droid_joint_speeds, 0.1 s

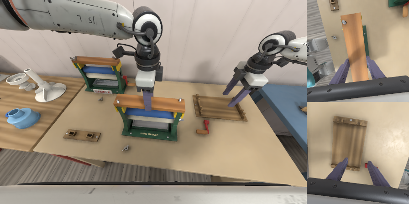R joints 108 60 -114 90 -81 82 -56, 489 -380 159, 0 0 -100, -99 11 0, 70. L joints 116 14 -107 97 -66 78 -20, 415 17 220, 0 0 -100, 99 -11 0, 57. Torso joints 344. Base. Camera 146 0 548, 63 0 -77, 0 -100 0

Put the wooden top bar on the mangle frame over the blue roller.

[0.02, 0.08, 0.01, 0.42, -0.07, -0.02, 0.17, 0.64, 0.00, 0.00, 0.00, 0.00, 0.00, 0.00, 0.00, 0.40, 0.000, 0.000, 0.000, 0.00]
